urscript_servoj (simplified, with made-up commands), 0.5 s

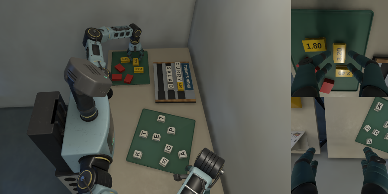R joints 121 60 -96 106 111 -106 -42, 427 -261 302, 0 0 -100, 0 100 0, 112, tips 19 -66 131, 19 66 131, -19 66 131, -19 -66 131. L joints 66 107 -88 76 103 -71 146, 255 687 58, 0 0 -100, 100 -3 0, 39, tips 19 28 131, 19 -28 131, -19 -28 131, -19 28 131. Torso joints 682. Base. Camera 225 -491 1162, 5 60 -80, 100 -8 0
right: servoj([2.1062, 1.0445, -1.6714, 1.8417, 1.9328, -1.8466, -0.7368])
right: rq_move(0)
right: set_thumb([0.019, -0.066, 0.131])
right: set_index([0.019, 0.066, 0.131])
right: set_middle([-0.019, 0.066, 0.131])
right: set_ring([-0.019, -0.066, 0.131])
left: servoj([1.1456, 1.8608, -1.5377, 1.3254, 1.7891, -1.2358, 2.5457])
left: rq_move(165)
left: set_thumb([0.019, 0.028, 0.131])
left: set_index([0.019, -0.028, 0.131])
left: set_middle([-0.019, -0.028, 0.131])
left: set_ring([-0.019, 0.028, 0.131])
set_torso([0.682])
set_base([0.000, 0.000, 0.0000])

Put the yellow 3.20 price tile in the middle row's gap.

left: servoj([1.1280, 1.8307, -1.5992, 1.3010, 1.8183, -1.1621, 2.5326])
left: rq_move(164)
left: set_ring([-0.019, 0.027, 0.131])
set_base([0.000, 0.000, 0.0001])
